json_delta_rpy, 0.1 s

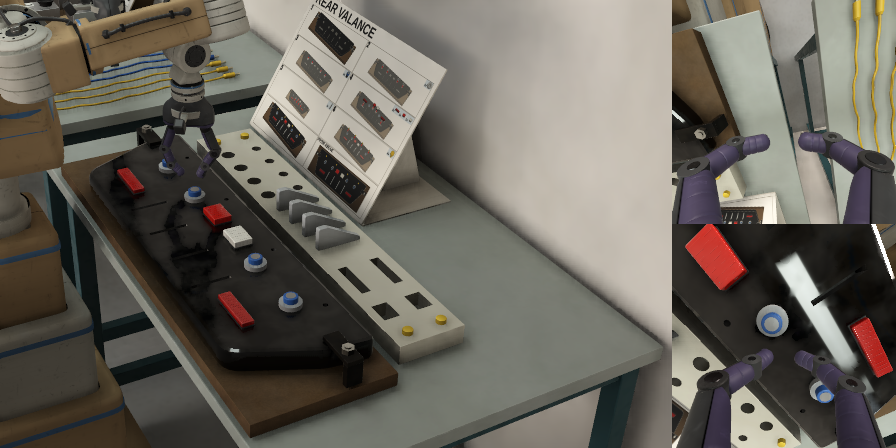R 344 -98 81, -1 0 -100, -80 60 0, 22, tips 0 -20 146, 0 19 147. L 338 300 141, 0 0 -100, 17 98 0, 26, tips 0 22 130, 0 -21 130. Base. Camera -308 -1707 1031, 44 73 -52, 87 -50 4

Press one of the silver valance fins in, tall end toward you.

{"right": {"position": {"x": 12.5, "y": -7.0, "z": -0.4}, "rotation": {"roll": 0.4, "pitch": -0.1, "yaw": -4.3}, "grip": 0.18}, "left": {"position": {"x": 0.0, "y": 0.4, "z": -0.1}}}
